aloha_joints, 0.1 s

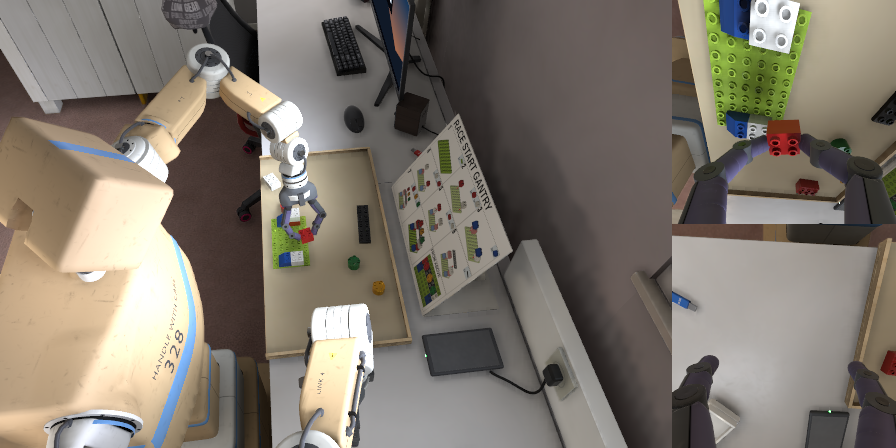R joints 105 12 -99 94 -83 12 82, 390 -123 153, 0 0 -100, 0 100 0, 126, tips 0 -74 146, 0 74 147. L joints 104 68 -117 116 -56 7 -29, 343 326 83, 8 -33 -94, 97 23 0, 25, tips 0 21 145, 0 -20 146. Torso joints 442. Base. Camera 333 -420 1110, 7 59 -80, 99 -12 -1
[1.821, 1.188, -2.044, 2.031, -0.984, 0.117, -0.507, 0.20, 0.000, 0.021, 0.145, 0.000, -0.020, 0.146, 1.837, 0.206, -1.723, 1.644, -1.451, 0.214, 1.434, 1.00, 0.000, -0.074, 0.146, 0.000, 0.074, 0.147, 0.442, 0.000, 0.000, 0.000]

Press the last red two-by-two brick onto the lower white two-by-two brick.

[1.820, 1.132, -2.079, 2.091, -0.959, 0.121, -0.577, 0.08, 0.000, -0.005, 0.133, 0.000, 0.019, 0.125, 1.835, 0.206, -1.724, 1.644, -1.449, 0.213, 1.434, 1.00, 0.000, -0.074, 0.146, 0.000, 0.074, 0.147, 0.442, 0.000, 0.000, 0.000]
